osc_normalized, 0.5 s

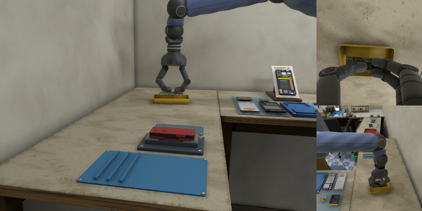R 765 -585 45, 0 1 -100, -99 -16 0, 10, tips 0 -18 159, 15 16 160, -15 15 160. Camera 573 552 251, 22 -95 -23, -97 -22 1

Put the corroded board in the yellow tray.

[0.003, 0.002, -0.020, 0.000, 0.000, 0.000, 1.00, 0.000, 0.000, 0.000, 0.000, 0.000, 0.000, 0.000, 0.000, 0.000]
